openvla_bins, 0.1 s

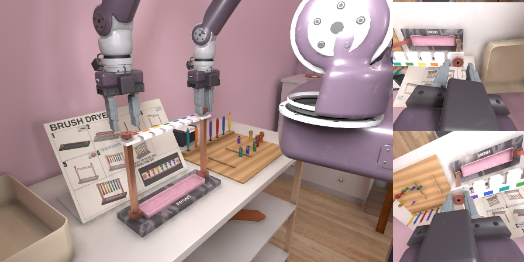R 24 -72 813, 1 94 35, -77 23 -60, 28. L -172 -20 603, 1 94 35, -79 22 -57, 42. Base. Camera 486, -1 -94 -35

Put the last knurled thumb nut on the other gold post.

128 128 128 128 128 128 104 128 132 130 128 128 128 114 128 128 128
